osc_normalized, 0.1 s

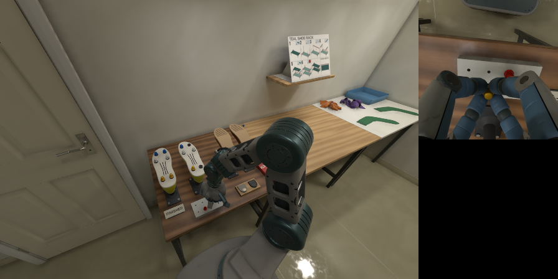R 372 -34 90, 8 1 -100, 60 80 6, 11, tips 0 -15 156, 15 0 156, 0 15 156, -15 0 156. Base. Camera 19 130 795, 71 -30 -64, -39 -92 0

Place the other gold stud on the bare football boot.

[0.002, -0.001, 0.070, -0.010, -0.086, 0.071, 1.00, 0.000, 0.000, 0.000, 0.000, 0.000, 0.000, 0.000, 0.000, 0.000, 0.000, 0.000, 0.000, 0.000, 0.000, 0.000]
